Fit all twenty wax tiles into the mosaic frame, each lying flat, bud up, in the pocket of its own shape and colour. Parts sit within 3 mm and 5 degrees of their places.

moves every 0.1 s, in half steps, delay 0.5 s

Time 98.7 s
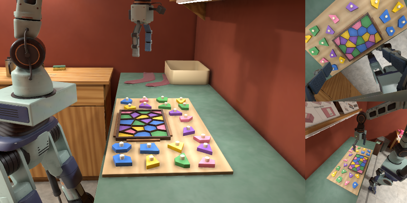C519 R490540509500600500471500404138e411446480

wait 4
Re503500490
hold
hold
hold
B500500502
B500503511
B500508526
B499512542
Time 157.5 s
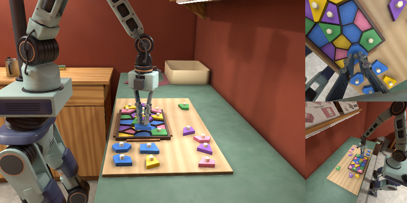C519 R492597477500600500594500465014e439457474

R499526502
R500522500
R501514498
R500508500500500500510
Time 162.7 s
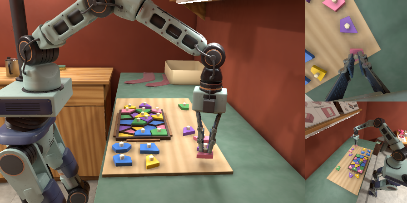C519 R538592434501600499596499473013e462486452

R417500571501512502500
R418500569501510502500
R418500567501510502500
R418502567501512502500
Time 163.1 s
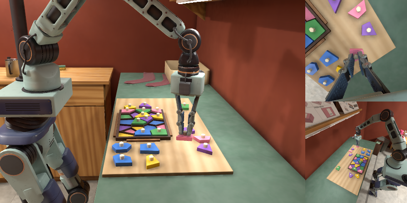C519 R523589447501600499594499466013e451470459

R416502569499512502500
R416504567499510502500
R420510566502510501500
R433522557502510501500
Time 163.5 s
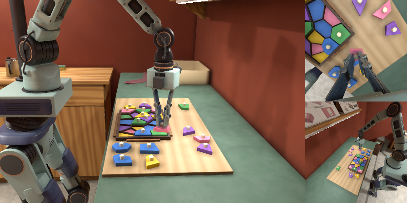C519 R502589464501600500590499457013e440459468

R447532542501508502500
R469534525501506502500
R487528511
R499514504
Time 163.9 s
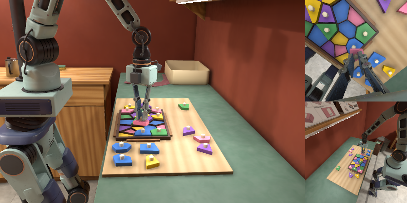C519 R485591478501600499586499449013e431452477

R500504500
hold
hold
hold
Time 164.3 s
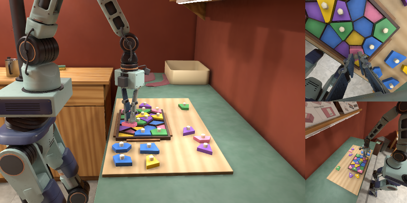C519 R479597483500600500584500446013e432453479

hold
R500512500
R500524500500502500500
R499526502
R499520502
R500514500
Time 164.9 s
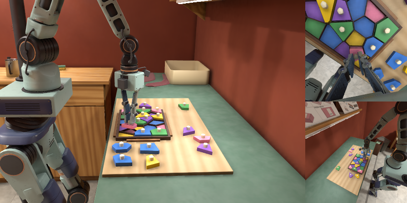C519 R479598483500600500584500446013e433453479

R501510498500500500510
R500504500500500500509
hold
hold
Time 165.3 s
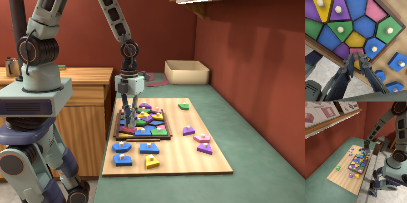C519 R479603483500600500584500446013e438455479

hold
hold
R500482500
R500466494
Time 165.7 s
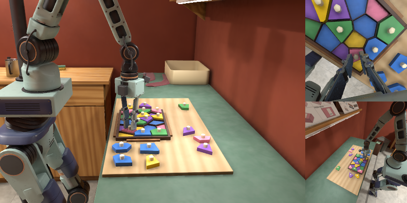C519 R479604483500600500584500446023e439456479

R497456464500498500500
R498458431500496500511
R499472409500496500500
R498488400500496500500
R497496396500496500500
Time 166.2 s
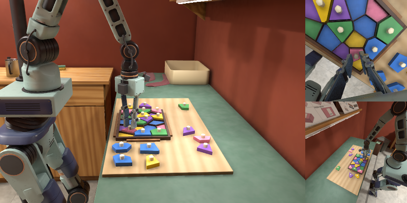C519 R479600483500600500584500446023e435454479

R497500396500496500500
R497502394498496499500
R498504398498496499500
R497510410498496499500
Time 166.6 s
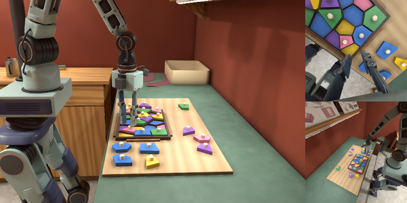C519 R478594462500600500586500448034e428452472

R497516427
R499518450498498499500
R499516473
R499510489
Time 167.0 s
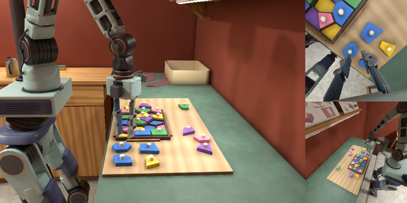C519 R477594440500600501587500451034e427455462

hold
hold
R499516502
R499534502
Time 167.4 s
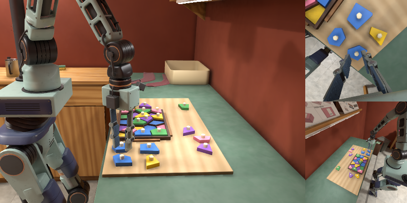C519 R476598430500600500588500452034e429458455

R499534502
R499522502500500500475
R499512502
R500506500
